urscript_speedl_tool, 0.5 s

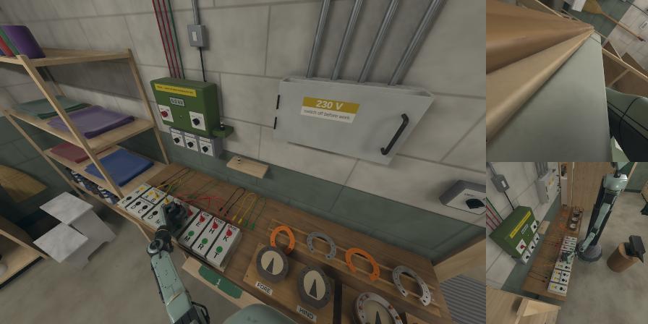R -347 761 572, 53 10 84, -85 -1 53, 0, tips 22 42 129, 25 67 132, 9 54 76, -14 51 67. Base. Head -62 38. Camera 839, 0 62 79, 100 0 0

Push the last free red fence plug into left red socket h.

speedl(in_tool([-0.013, -0.001, 0.000, 0.00, 0.09, -0.02]), a=5)
rq_move(241)
set_thumb([0.000, -0.018, 0.003])
set_index([-0.001, 0.019, 0.004])
set_middle([0.000, 0.000, 0.000])
set_ring([0.000, 0.000, 0.000])
set_base([0.000, 0.000, 0.000])
set_head([0.00, 0.00])
